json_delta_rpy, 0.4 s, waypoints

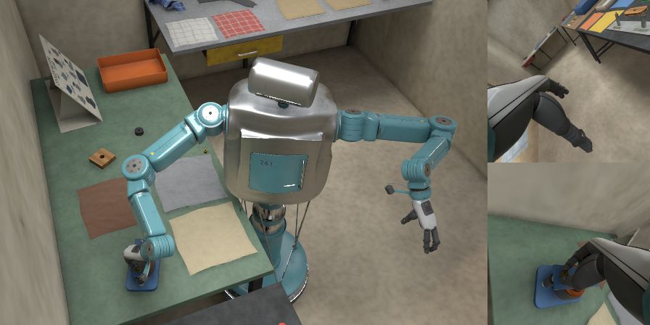R 466 -457 119, 1 0 -100, -50 -86 0, 0, tips 11 37 124, 19 59 126, 6 45 69. L 400 430 282, 0 0 -100, -88 -47 0, 96, tips 15 12 123, 21 -106 124, 4 -106 125. Base. Camera 1261 -132 1512, -68 1 -73, -3 100 3

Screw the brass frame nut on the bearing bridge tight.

{"right": {"position": {"x": 0.4, "y": 0.5, "z": 0.0}, "rotation": {"roll": 0.1, "pitch": 0.0, "yaw": 0.0}, "grip": 0.03, "thumb": {"thumb_x": 7.0, "thumb_y": -2.6, "thumb_z": -0.7}, "index": {"index_x": -3.4, "index_y": 3.8, "index_z": -0.9}, "middle": {"middle_x": 0.0, "middle_y": -0.1, "middle_z": 0.0}}, "left": {"position": {"x": 0.1, "y": 0.1, "z": -0.1}}}
